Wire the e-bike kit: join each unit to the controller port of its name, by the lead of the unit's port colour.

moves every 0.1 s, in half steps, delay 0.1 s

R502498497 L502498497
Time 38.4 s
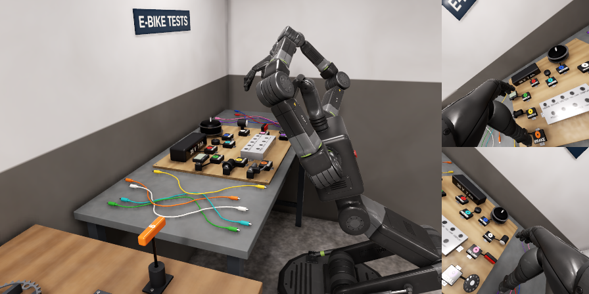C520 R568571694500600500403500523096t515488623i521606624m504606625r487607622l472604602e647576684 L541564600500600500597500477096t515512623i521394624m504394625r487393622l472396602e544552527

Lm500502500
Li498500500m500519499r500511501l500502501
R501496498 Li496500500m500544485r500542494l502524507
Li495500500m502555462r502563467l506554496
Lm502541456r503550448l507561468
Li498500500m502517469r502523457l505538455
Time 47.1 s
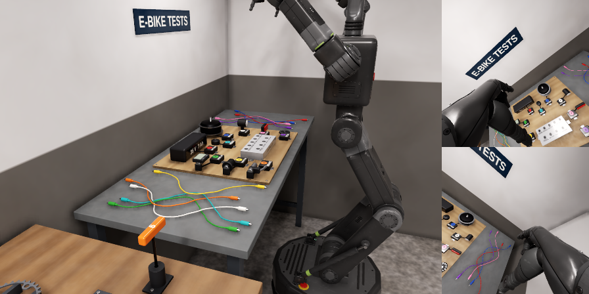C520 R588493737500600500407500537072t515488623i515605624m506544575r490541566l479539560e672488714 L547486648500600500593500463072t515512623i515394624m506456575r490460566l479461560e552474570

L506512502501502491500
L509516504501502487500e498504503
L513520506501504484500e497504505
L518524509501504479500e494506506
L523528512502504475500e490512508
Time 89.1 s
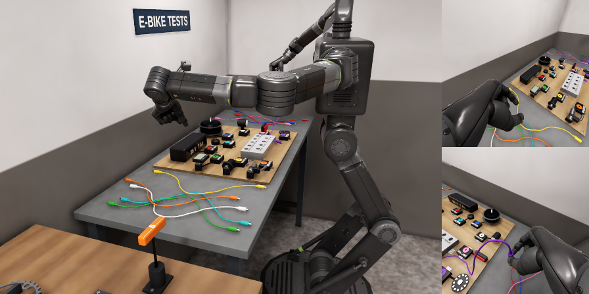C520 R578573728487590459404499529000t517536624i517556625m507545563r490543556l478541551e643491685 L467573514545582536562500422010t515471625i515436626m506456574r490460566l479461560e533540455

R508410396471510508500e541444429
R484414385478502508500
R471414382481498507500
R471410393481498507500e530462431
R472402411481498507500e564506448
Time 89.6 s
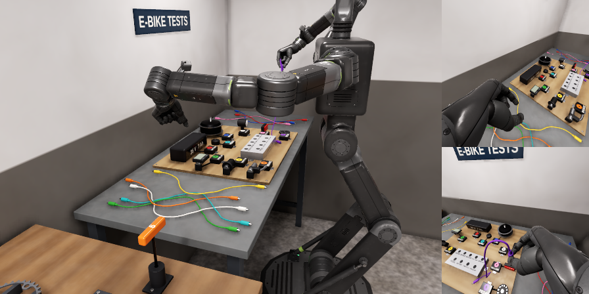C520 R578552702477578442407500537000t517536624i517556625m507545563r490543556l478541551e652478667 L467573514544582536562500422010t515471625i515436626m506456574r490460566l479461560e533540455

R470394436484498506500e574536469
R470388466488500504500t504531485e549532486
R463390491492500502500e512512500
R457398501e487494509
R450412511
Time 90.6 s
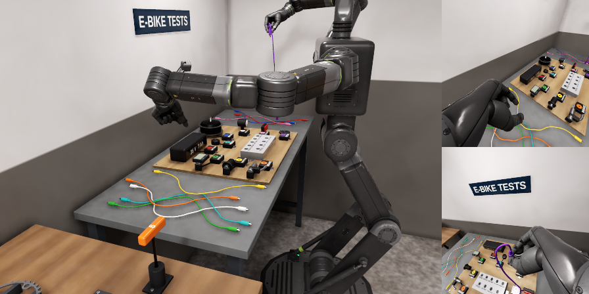C520 R558509700475571434407501536000t516536624i517557625m507545563r490543556l478541551e645478672 L467573513544582536562500422010t515471625i515436626m506456574r490460566l479461560e533540455

R445480607e397516567
R445496612
R450512611
R456528605
R465542594
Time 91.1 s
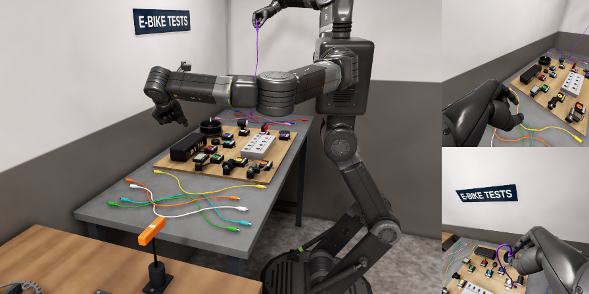C520 R545507726475571434406501535000t516536624i517557625m507545563r490543556l478541551e619487689 L467573514544582536562500422010t515471625i515436626m506456574r490460566l479461560e533540455

R476552577
R488558559
R499560538
R508564517
R514570500
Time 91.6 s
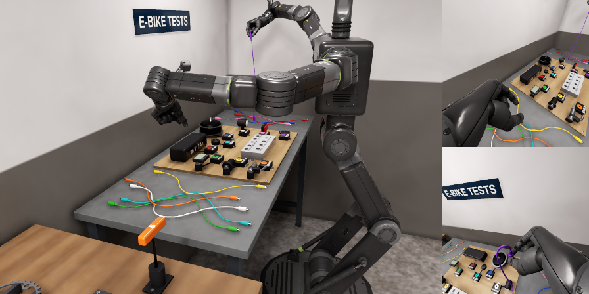C520 R540521742475570434407501536000t516536624i517557625m507545563r490543556l478541551e607500697 L467573514545582536562500422010t515471625i515436626m506456574r490460566l479461560e533540455

R521574478e564490496
R528576456e579472484
R539574432e592460471
R548570410e600456462
R557562394e598454451
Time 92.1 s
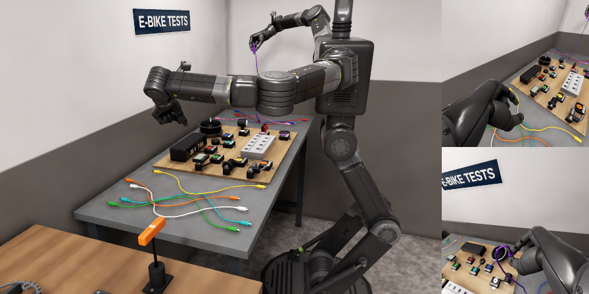C520 R547540733475570434407500536000t516536624i517557625m507545563r490543556l478541551e626495693 L467573514545582536562500422010t515471625i515436626m506456574r490460566l479461560e533540455

R562556381e593454444
R561560380503500499500e588468445
R556572386507500497500e575482453
R549592398510498495500e560496465
R542606413512498493500
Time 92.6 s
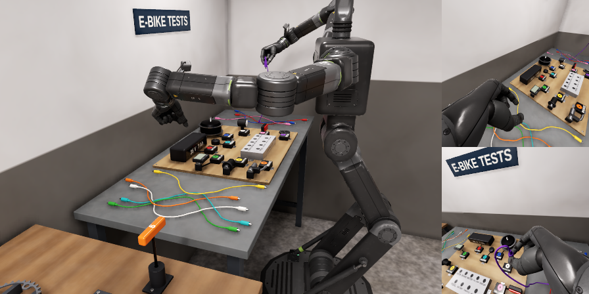C520 R561556707474573436407499537000t516536624i517557625m507545563r490543556l478541551e646488681 L467573514545582536562500422010t515471625i515436626m506456574r490460566l479461560e533540455

R535618423513498494500
R534622429514500493500
R533624431516500494500
R533624431514500493500
R532626432513498494500
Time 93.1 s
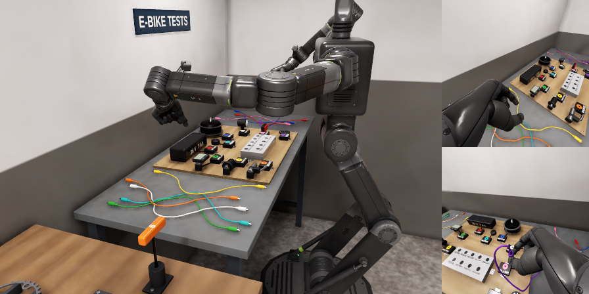C520 R569586689478581445407500537000t516536624i517557625m507545563r490543556l478541551e653496683 L467573514545582536562500422010t515471625i515436626m506456574r490460566l479461560e533540455

R528628442510498495500
R523626453507500497500
R518620461504500498500
R512600474
R509574482
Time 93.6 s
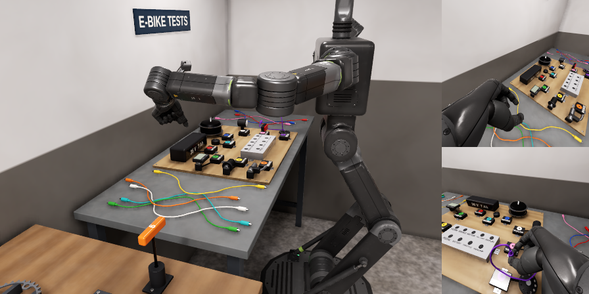C520 R575616677480584450407500536000t516536624i517557625m507545563r490543556l478541551e657519690 L467573514544582536562500422010t515471625i515436626m506456574r490460566l479461560e533540455

R506544490
R503520495
hold
hold
hold
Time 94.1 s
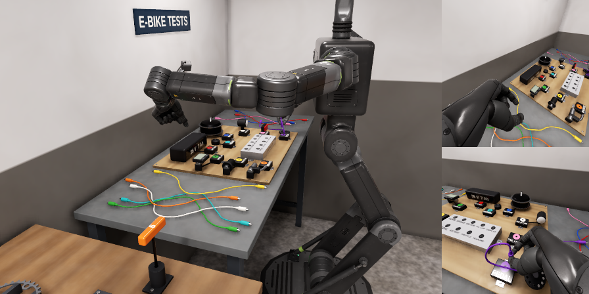C520 R576624675481585450407500536000t516536624i517557625m507545563r490543556l478541551e658525690 L467573514544582536562500422010t515471625i515436626m506456574r490460566l479461560e533540455

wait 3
R499498502
hold
R497500501
R497500501
hold
hold
R498496499500492500500
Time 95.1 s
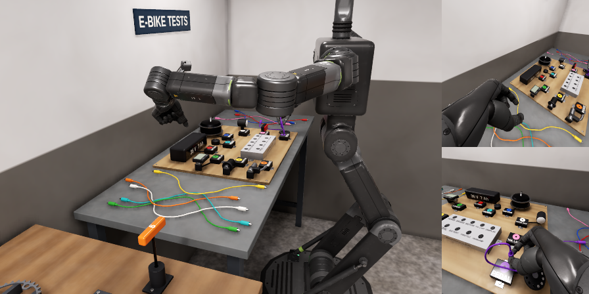C520 R576624675481585450407500536000t516536624i517557625m507545563r490543556l478541551e658525691 L467573514544582536562500422010t515471625i515436626m506456574r490460566l479461560e533540455

R497492498500484500500
R495490497500476500500
R492488495500470500500
R490488494500462500500
R490490494500458500500
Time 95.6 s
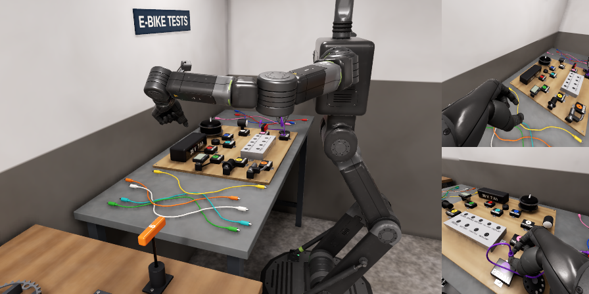C520 R575622674491585448401500516000t516536624i517557625m507545563r490543556l478541551e649520695 L467573514544582536562500422010t515471625i515436626m506456574r490460566l479461560e533540455

R490492494500456500500
R490494494500456500500
R490496494500458500500e469512515
R490498494500458500500
R491500492500456500500
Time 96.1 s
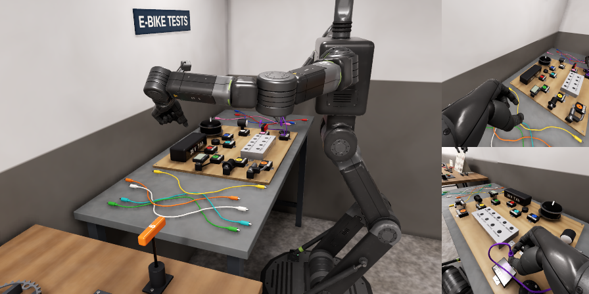C520 R574621673510585448402500480000t516536624i517557625m507545563r490543556l478541551e639521699 L467573514544582536562500422010t515471625i515436626m506456574r490460566l479461560e533540455

R491502492500456500500
R491504492500456500500
R491508492500458500500
R491510492500462500500
R493510493500466500500
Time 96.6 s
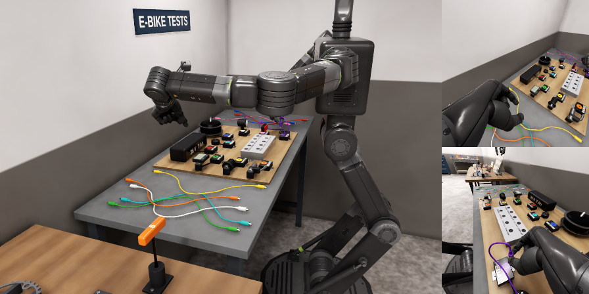C520 R572623671528585455415500447000t516536624i517557625m507545563r490543556l478541551e631529703 L467573514545582536562500422010t515471625i515436626m506456574r490460566l479461560e533540455

R494506494500472500500
R496506495500478500500
hold
hold
hold
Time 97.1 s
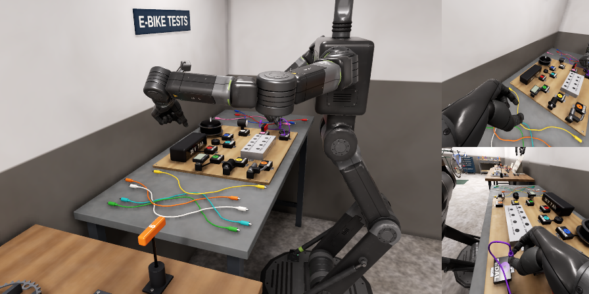C520 R572624670535585460424500435000t516536624i517557625m507545563r490543556l478541551e628534704 L467573514545582536562500422010t515471625i515436626m506456574r490460566l479461560e533540455

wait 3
Rt504531485i505474488
R499498497
hold
hold
R501498498i505472486
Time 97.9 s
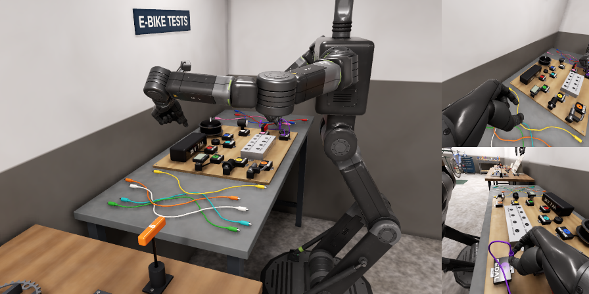C520 R571624670534585460424500435000t515537624i516558626m507545563r490543556l478541551e628534703 L467573514545582536562500422010t515471625i515436626m506456574r490460566l479461560e533540455

hold
hold
hold
hold
hold
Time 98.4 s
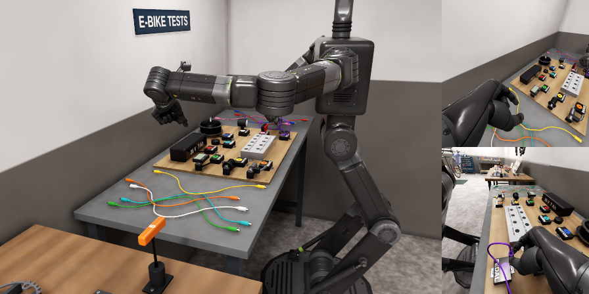C520 R571624670534585460424500435000t514538624i517558626m507545563r490543556l478541551e628533703 L467573514545582536562500422010t515471625i515436626m506456574r490460566l479461560e533540455

R509508501491500496500
R517516504480500494500
R524522504474502493500
R521522504475502491500
R513520501483502494500
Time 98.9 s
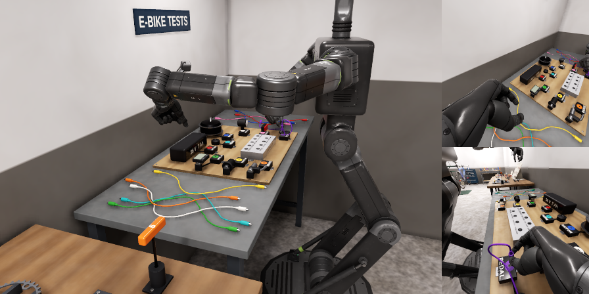C520 R575627670538576448423494436000t514538623i517558626m507545563r490543556l478541551e625538704 L467573514545582536562500422010t515471625i515436626m506456574r490460566l479461560e533540455

R507518500
R503512499
R501510498t508529486i504472486
R501508498
R500506500
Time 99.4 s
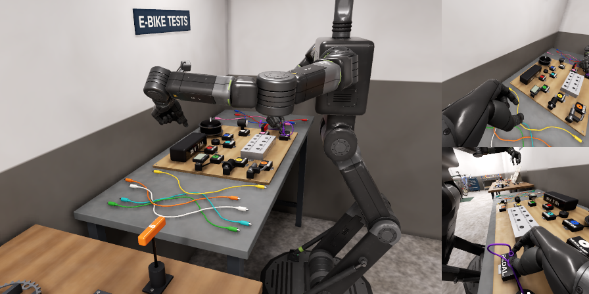C520 R576631670538574445423493437000t515538624i516558626m507545563r490543556l478541551e623541704 L467573514545582536562500422010t515471625i515436626m506456574r490460566l479461560e533540455

R502504501
R503504502
hold
hold
hold
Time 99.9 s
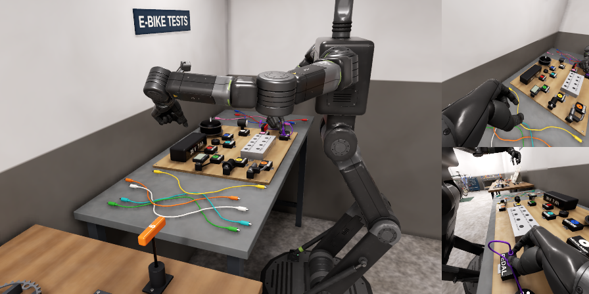C520 R576631670538574445423492437000t517538624i516558626m507545563r490543556l478541551e623542704 L467573513545582536562500422010t515471625i515436626m506456574r490460566l479461560e533540455

R504506500
R504508500t500522489i505475487
Rt500522489
Rt497498503i500500502m500499512r500498510l501498509
Ri500499501
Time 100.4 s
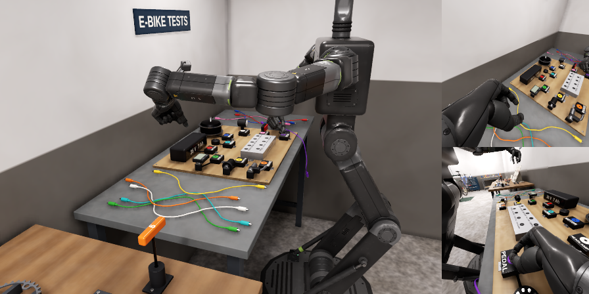C520 R577633671538574445423493437000t517543623i517552625m507544565r490542558l478541553e623543704 L467573514545582536562500422010t515471625i515436626m506456574r490460566l479461560e533540455

Rt498501501i500498500
Rt500511496i502487495m500500501r500500501l500500501
Rt500508497i502490497m500500497r500500497l501500497
Rt500504498i501494498
Rm500500497r500500497
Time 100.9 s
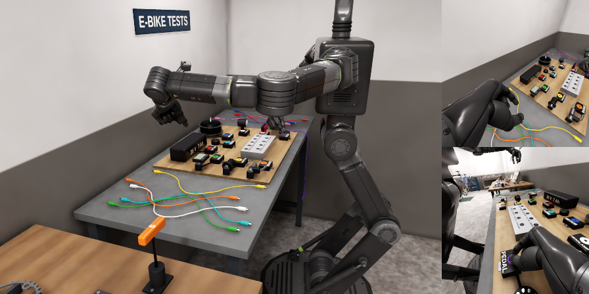C520 R577633671538574445423493437000t516541624i517552626m507544571r490540563l479539557e623543704 L467573514545582536562500422010t515471625i515436626m506456574r490460566l479461560e533540455

Ri501495498m500500497r500500497l500500498
Rt500504499r500501498
Ri501496499l500501499
Rl500501499
hold
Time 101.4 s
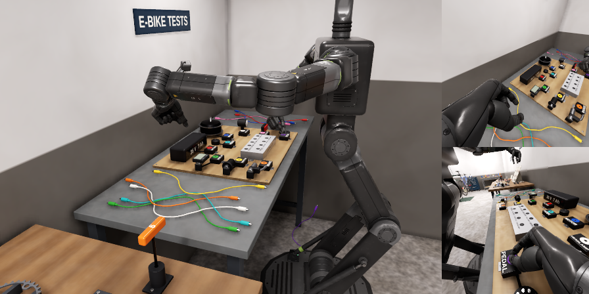C520 R577633671538574445423493437000t516541624i517552626m507544569r490541561l479540555e623543704 L467573514545582536562500422010t515471625i515436626m506456574r490460566l479461560e533540455

hold
hold
hold
hold
hold
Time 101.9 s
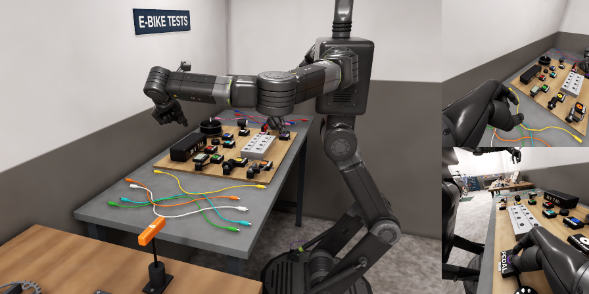C520 R577633671538574445423493437000t516541624i517552626m507544569r490541561l479540555e623543704 L467573514545582536562500422010t515471625i515436626m506456574r490460566l479461560e533540455

Rt499503498
Rt499502499i500497499
Rt499496499i499503500m500500502r500500502l500500502
Rt499490500i498511500m500500505r499500503
Rt500488500i499514500m499500505r499500503
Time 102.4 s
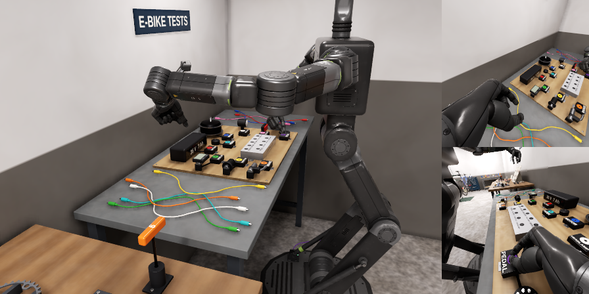C520 R577633671538574445423493437000t515537624i516555626m507543571r490541562l479540556e623543704 L467573514545582536562500422010t515471625i515436626m506456574r490460566l479461560e533540455

Ri499511500r500500502l500500502
Rr500500502
Rt500499500
Rl500499501
Rr500499501
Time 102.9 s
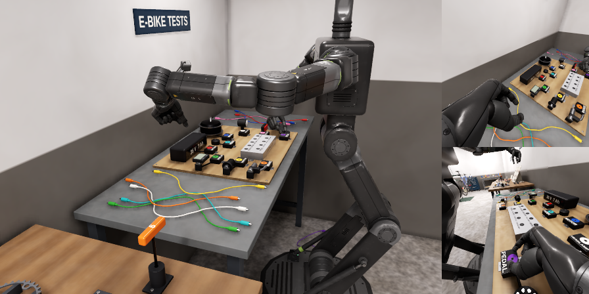C520 R577633671538574445423493437012t515528624i515566626m506544574r490541565l478540558e623543704 L467573514545582536562500422010t515471625i515436626m506456574r490460566l479461560e533540455

hold
Rl501499501
hold
hold
hold
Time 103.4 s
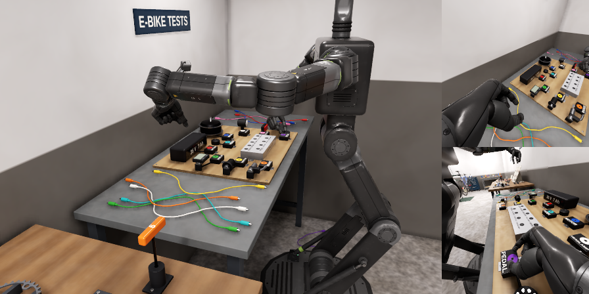C520 R577633671538574445423493437012t515528624i515566626m506544574r490540566l479539560e623543704 L467573514545582536562500422010t515471625i515436626m506456574r490460566l479461560e533540455

hold
R494478510t500501500
R488454523
R488426537505500503500
R501412543510500506500
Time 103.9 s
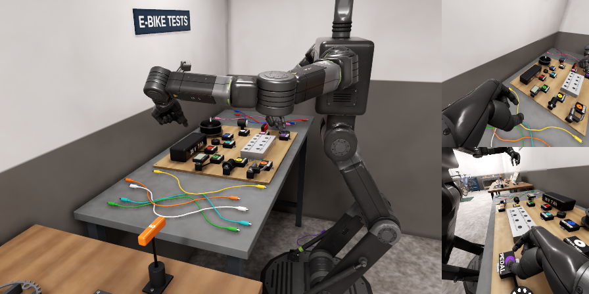C520 R575626675538575445423493437011t515529624i515566626m506544574r490540566l479539560e625539704 L467573514545582536562500422010t515471625i515436626m506456574r490460566l479461560e533540455

R527398551518502512500
R554396554525504516500
R580408556530504519500
R599432557532502521500e587398446
R612464563533502519500e578424445
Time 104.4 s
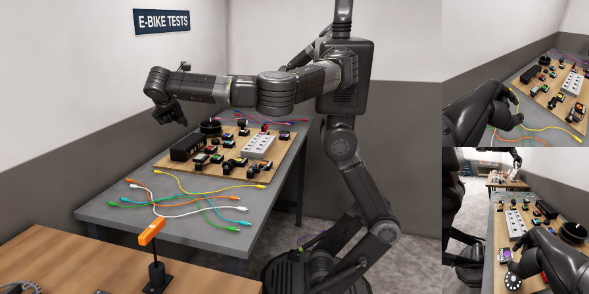C520 R588605689526589462422496437011t515529624i515566626m506544574r490540566l479539560e642514696 L467573514545582536562500422010t515471625i515436626m506456574r490460566l479461560e533540455

R611490567531502518500e567450451
R600512567528502516500
R581524562524500515500
R557526551518500512500
R540520538515500507500
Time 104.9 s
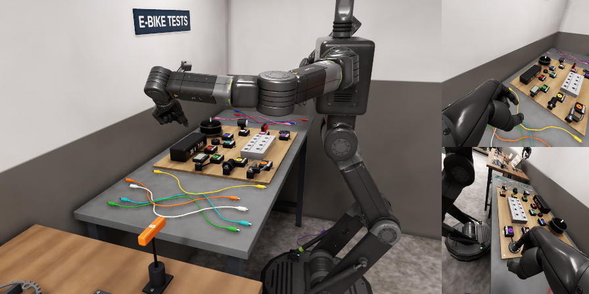C520 R610607704512598483422499438011t515529624i515566626m506544574r490540566l479539560e654508688 L467573514544582536562500422010t515471625i515436626m506456574r490460566l479461560e533540455

R519510519508500503500
hold
R498500499
hold
hold
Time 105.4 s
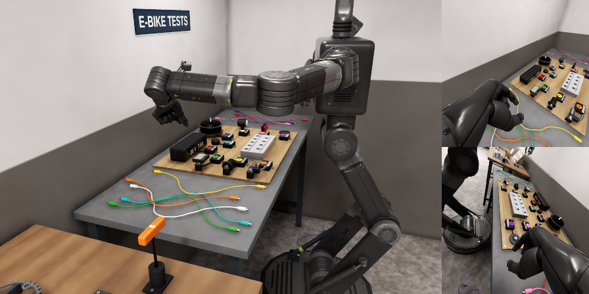C520 R612609707511598486422500438011t515529624i515566626m506544574r490540566l479539560e655508688 L467573514544582536562500422010t515471625i515436626m506456574r490460566l479461560e533540455

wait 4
R497498498
hold
hold
hold
R514502493500488500500 L509496487500496500500
R531506485502476501500 L523492472499494502500
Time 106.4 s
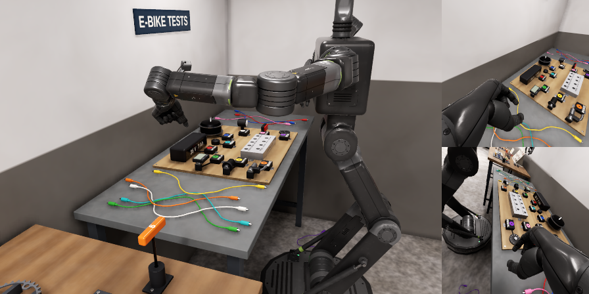C520 R613609707511598487423500436011t515529624i515566626m506544574r490540566l479539560e655508688 L468573513544582536563500422010t515471625i515436626m506456574r490460566l479461560e533539455

R551512476502462501500 L538488453499490502500
R563514469502454501500 L548486440499486502500
R572520463501446503500e509502494 L554482430499484502500
R577524462501440503500e509500494 L560480425498482503500
R574530462501436503500e507502497 L564480422496482502500
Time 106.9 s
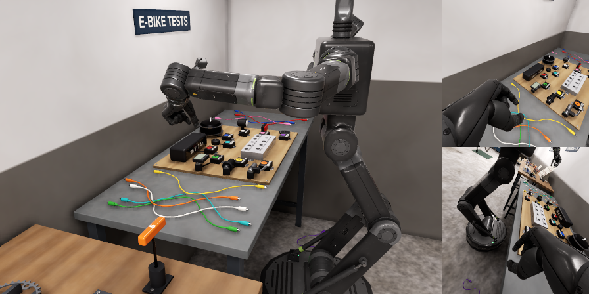C520 R628613700513599493453500412011t515529624i515566626m506544574r490540566l479539560e657508687 L479570499538584540571501430010t515471625i515436626m506456574r490460566l479461560e550538442

R570534464502436501500 L564478422496482502500
R562542466501436503500 L563480424497482501500
R557548470501436503500 L561480423497482501500
R551554473501436503500 L561480423497482501500
R544558476499438502500 L560480425496482502500
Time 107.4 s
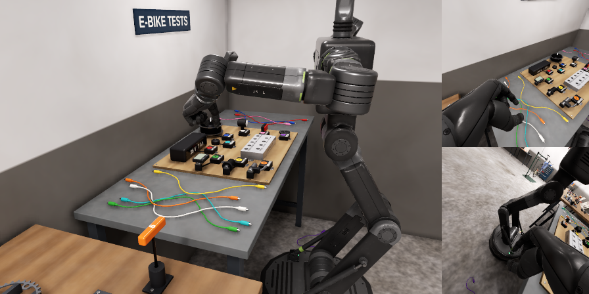C520 R644624692512599501506500400011t515529624i515566626m506544574r490540566l479539560e654510689 L495565481530585543582500442010t515471625i515436626m506456574r490460566l479461560e574533433

R538564477499438502500e471532527 L562480426496482502500e592492486
R533570478499438502500e466540530 L563480424496482502500
R526576481499438502500 L563480424497482501500
R522582484499436502500 L563478421497482501500
R516588486498436503500 L561480423496482500500
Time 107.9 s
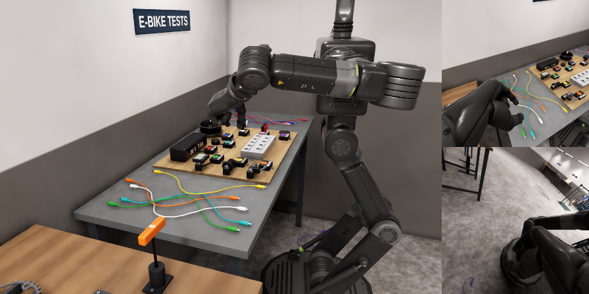C520 R652642687508599506555500417011t515529624i515566626m506544574r490540566l479539560e644520697 L510560462521587544590501456010t515471625i515436626m506456574r490460566l479461560e596531432

R512590489498436503500 L562480426496482500500
R509592489499438502500 L562480426496480500500
R508592488497438501500 L563478424497482501500
R506592487497438501500 L563478424496482502500
R504592486497436501500e442608498 L563478424496482502500
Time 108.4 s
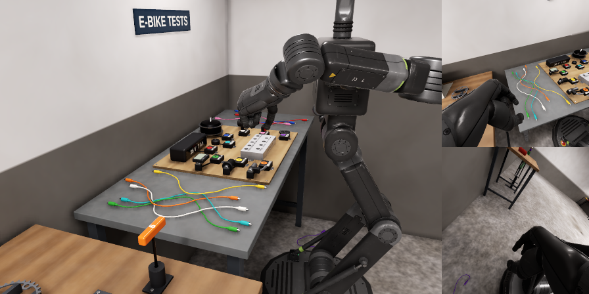C520 R654665684503600506590500456011t515529624i515566626m506544574r490540566l479539560e627542703 L526555443513589544596501470010t515471625i515436626m506456574r490460566l479461560e613530435

R504592483497438501500 L562480426496482500500
R503594481497436501500 L560480425496482500500
R500592481497438501500 L555482433496484500500
R499590480498436499500 L548484440496486500500
R497590479498438499500 L536486454497488498500
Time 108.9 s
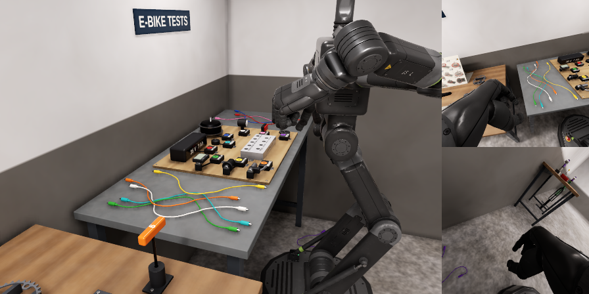C520 R655688679500600504600500508011t515529624i515566626m506544574r490540566l479539560e616569697 L540551426506590543599501485010t515471625i515436626m506456574r490460566l479461560e623528438

R495590478498438499500 L527490465498490499500
R495590475498436499500 L515494481
R491590473498436499500e483600420
R491588470497436498500e488596411
R491588470497438498500e496590402
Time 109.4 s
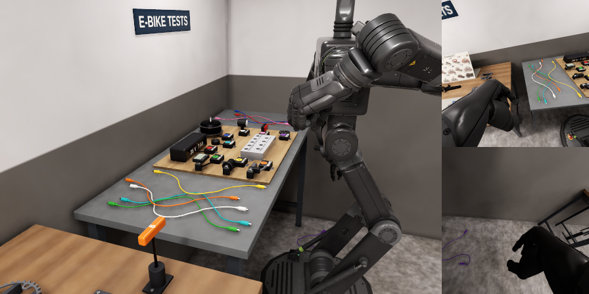C520 R654710673499600501582500557011t515529624i515566626m506544574r490540566l479539560e612594680 L544550421504590542599500489010t515471625i515436626m506456574r490460566l479461560e624528439

R492580471498444499500e508578403
R490572475498450499500
R493554481499460497500
R494538487499470497500
R497520493
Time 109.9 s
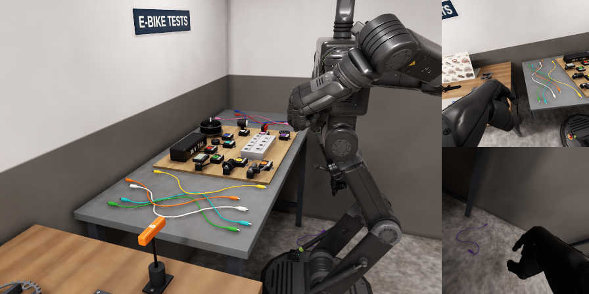C520 R652726667500600500554500584011t515529624i515566626m506544574r490540566l479539560e614608660 L544550421505590542599500489010t515471625i515436626m506456574r490460566l479461560e624528439

hold
R499500502500500500500
hold
R499500502
hold
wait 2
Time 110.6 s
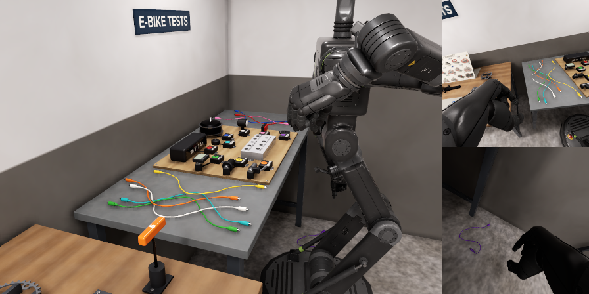C520 R652727666500600500552500585011t515529624i515566626m506544574r490540566l479539560e615609658 L544550421505590542599500489010t515471625i515436626m506456574r490460566l479461560e624528439

hold
R501500503 L496496507
R502500504
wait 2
L498498503
hold
B499499499
B495492496
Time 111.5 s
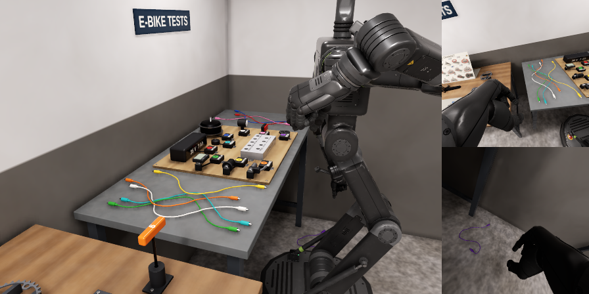C520 R652727667500600500552500585011t515529624i515566626m506544574r490540566l479539560e616609658 L543550422505590542599500489010t515471625i515436626m506456574r490460566l479461560e624528439

B488481490
B480468483
B474458477
B469450473
B466446471
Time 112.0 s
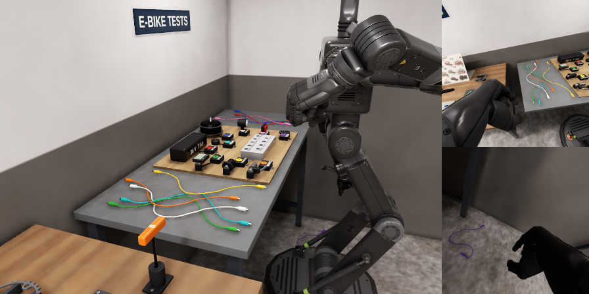C520 R669727676500600500557500582011t515529624i515566626m506544574r490540566l479539560e635609671 L547550437507590542599500484010t515471625i515436626m506456574r490460566l479461560e631528453

B465446471
B467449472
B471455475
B477463479
B484474485
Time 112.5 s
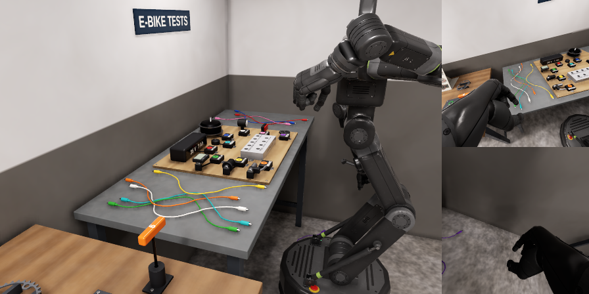C520 R701727691500600499565501576011t515529624i515566626m506544574r490540566l479539560e665609689 L557549466511591541597500474010t515471625i515436626m506456574r490460566l479461560e639528471

B491486492
hold
hold
hold
hold
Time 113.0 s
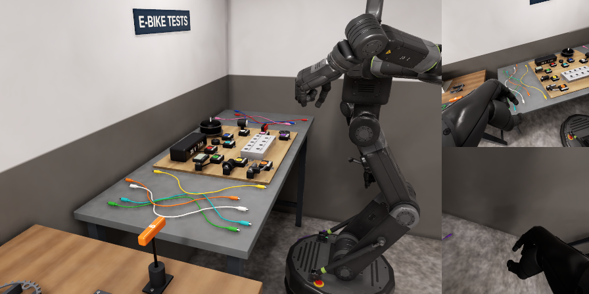C520 R707727693500600500566500575011t515529624i515566626m506544574r490540566l479539560e670609691 L558550470512590541596500472010t515471625i515436626m506456574r490460566l479461560e641528473

hold
hold
hold
hold
hold
